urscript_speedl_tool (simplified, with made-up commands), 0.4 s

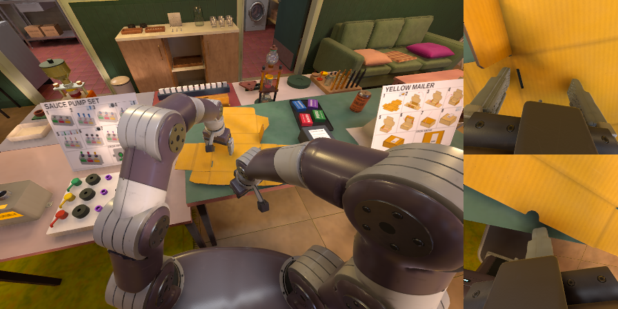R 34 540 297, -5 97 22, 81 -9 58, 0. L -55 540 499, 7 98 16, 93 0 -37, 89. Base. Head 0 49. Camera 557, -1 76 65, 100 1 0

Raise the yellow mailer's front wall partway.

right: speedl(in_tool([0.017, 0.046, -0.034, -0.01, 0.01, 0.00]), a=5)
right: rq_move(255)
left: speedl(in_tool([0.000, 0.000, 0.000, 0.00, 0.00, 0.00]), a=5)
left: rq_move(12)
set_base([0.000, 0.000, 0.000])
set_head([0.00, 0.00])
